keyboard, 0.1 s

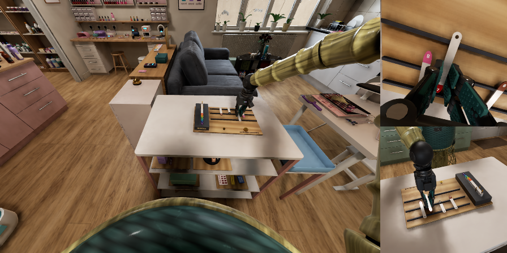R 331 538 680, 1 99 12, -100 0 6, 13. Camera 578, 0 70 71, 100 0 0

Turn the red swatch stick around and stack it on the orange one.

> r7 x7
